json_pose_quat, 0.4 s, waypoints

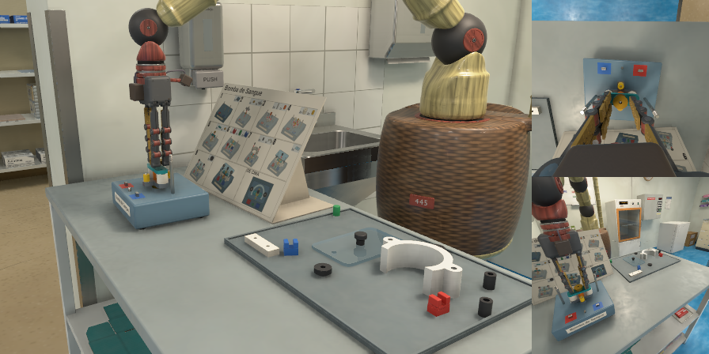R 614 -475 135, 1 1 -100, -29 -96 -1, 37. Camera 1337 393 401, -76 -58 -28, -61 79 0
{"arm": {"position": [0.614, -0.475, 0.135], "rotation": [0.005, -0.989, 0.148, -0.007], "gripper": 0.037}}

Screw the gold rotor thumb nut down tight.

{"arm": {"position": [0.613, -0.475, 0.135], "rotation": [0.003, -0.950, -0.312, -0.008]}}
